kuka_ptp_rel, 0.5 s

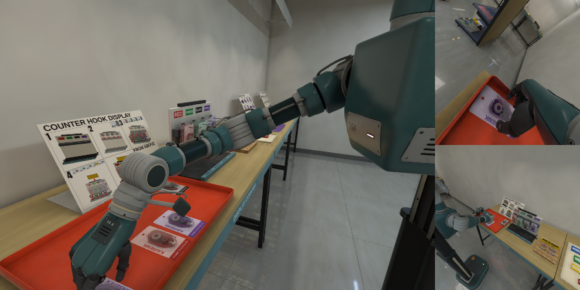R joints 61 6 -80 73 61 -49 -17, 552 200 34, 17 -3 -99, 20 98 0, 33, tips 15 14 124, 15 80 125, 6 43 74, -10 40 66, -21 39 59. Torso joints 713. Base. Camera 303 456 400, 17 -94 -28, -98 -19 2

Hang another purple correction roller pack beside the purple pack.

PTP_REL {A1 -0.89, A2 -0.16, A3 -0.28, A4 -1.04, A5 -0.23, A6 1.05, A7 -0.79}
GRIP(32.4)
SET_thumb({thumb_x 0.0, thumb_y 1.6, thumb_z 0.0})
SET_index({index_x -0.7, index_y -1.1, index_z 0.0})
